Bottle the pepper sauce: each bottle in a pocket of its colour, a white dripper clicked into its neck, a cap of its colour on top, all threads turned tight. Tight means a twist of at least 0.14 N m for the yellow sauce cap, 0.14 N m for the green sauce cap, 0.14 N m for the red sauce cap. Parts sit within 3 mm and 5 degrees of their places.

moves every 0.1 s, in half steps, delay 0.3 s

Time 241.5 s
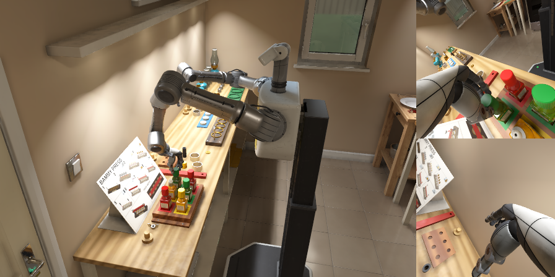C528 R446686699500600500404500472104t509490633i525612635m506613635r489613631e553656732 L464729594500600501444500417024t515472633i526431635m506432634r489453560e472602544

L502498499t500473491
Lt499484495i498509497m500507497
Lt500497500i500502500m500501500
L502496496t500501500i500499500m500499500
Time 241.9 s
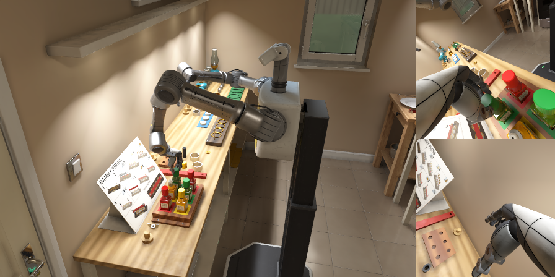C528 R447686699500600500404500472104t509490633i525612635m506613635r489613631e553656732 L464729594500600501453500412024t515472634i526431635m506432635r489453560e471602543

hold
Li500499500m500499500
Lt500500499i500499500
L502494499t499503500i500496500m500496500
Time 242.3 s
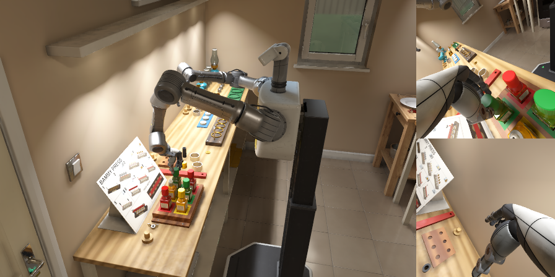C528 R447686699500600500404500472104t509490633i525612635m506613635r489613631e553656732 L464729594500600501453500412028t515474634i526430636m506430635r489453560e472601543

L502482499t499507500i500490500m500490500r500502504
L504464502t498510501i500489500m500486500r500503507
L503448517i500490500r500503507
L506446541500492500500t499504500r500501506
L509460575500474500500r500500504
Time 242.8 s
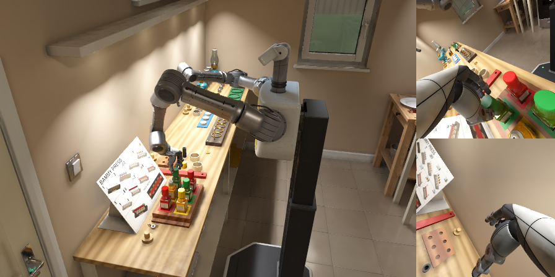C528 R446686699500600500404500472104t509490633i525612635m506613635r489613631e553656732 L464726594500600501453500412040t514478634i526422636m506423635r489455562e473598543

L510478600500456500500r500500503
L509496610500440500500
L510512607500430500500
L510522604503424501500
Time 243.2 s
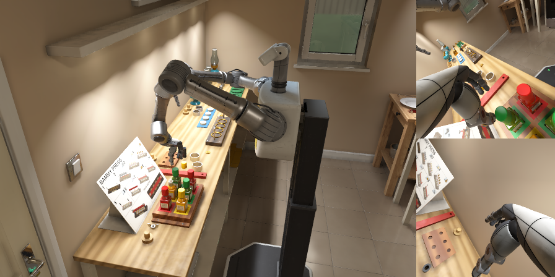C528 R447686699500600500404500472104t509490633i525612635m506613635r489613631e553656732 L465717606500600500464500407053t513484634i526415636m506415635r489456570e478592551

L511530601503424501500
L510542600503428501500
L509556598501436502500
L509572594501450502500e484620550
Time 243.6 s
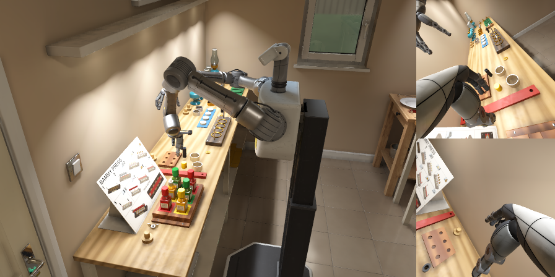C528 R447686699500600500404500472104t509490633i525612635m506613635r489613631e553656732 L467719626500600499507499400053t513484634i526415636m506415635r489457571e479594561

L508582582501466502500e481638533
L507588557503482501500
L504580533504492502500
L503560517
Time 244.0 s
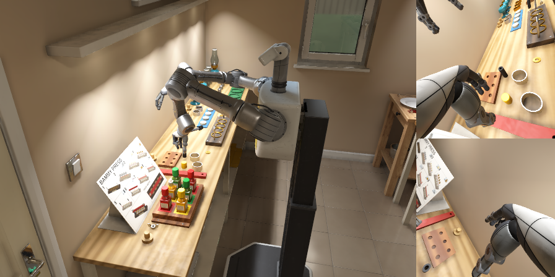C528 R447686699500600500404500472104t509490633i525612635m506613635r489613631e553656732 L469731647500600499550499414053t513484634i526415636m506415635r489457571e478611573

L503538505
hold
L502504496
hold
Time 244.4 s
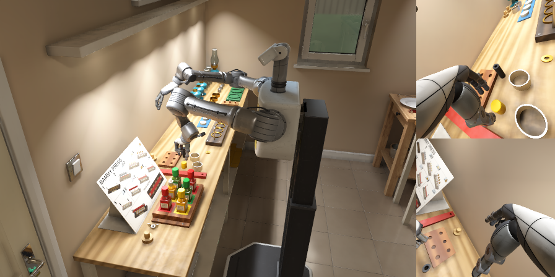C528 R446686699500600500404500472104t509490633i525612635m506613635r489613631e553656732 L469747656500600500558500419053t513484634i526415636m506415635r489457571e477632577

hold
L501506497500500500500t500497500i500503500m501503500
L502516496t501495500i500505500m501505500e498526497
L501530494i500505500m500505500e493546485
